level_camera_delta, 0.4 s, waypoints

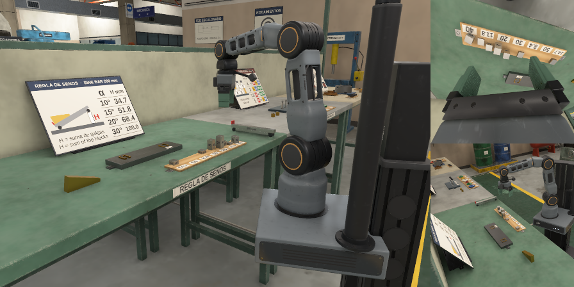R 43 165 1164, 0 100 0, -21 0 -98, 94. Base. Camera 363, 0 27 96, 100 0 0

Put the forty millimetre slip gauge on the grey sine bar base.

R501500500 B558498469
